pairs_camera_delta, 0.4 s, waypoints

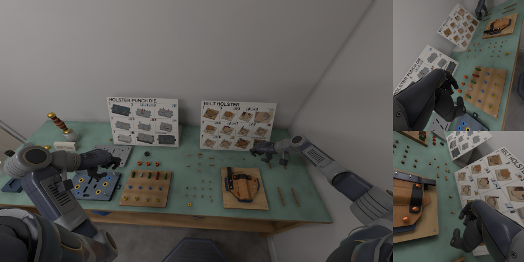R 339 150 804, 0 66 75, -79 -46 40, 14, tips 17 27 106, 17 67 108, 6 44 74, -10 40 66, -21 40 60. L -338 161 575, 0 67 75, -67 55 -50, 10, tips 17 -29 107, 18 -65 108, 6 -44 74, -10 -40 66, -22 -39 59. Base. Head 3 48. Camera 769, 0 -67 -74

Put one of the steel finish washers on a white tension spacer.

R: position x=-1 y=+50 z=+56 rotation rx=+0.0 ry=+0.0 rz=-0.1 grip=+1 thumb thumb_x=+0 thumb_y=+0 thumb_z=+0 index index_x=+0 index_y=+0 index_z=+0 middle middle_x=+0 middle_y=+0 middle_z=-1 ring ring_x=+0 ring_y=+0 ring_z=-1 little little_x=+0 little_y=+0 little_z=+0 | L: position x=+0 y=+0 z=+0 rotation rx=+0.0 ry=+0.1 rz=-0.1 grip=+1 thumb thumb_x=+0 thumb_y=+0 thumb_z=+0 index index_x=+0 index_y=+0 index_z=+0 middle middle_x=+0 middle_y=+0 middle_z=-1 ring ring_x=+0 ring_y=+0 ring_z=-1 little little_x=+0 little_y=+0 little_z=+0 | head pan=+0.1 tilt=+0.0
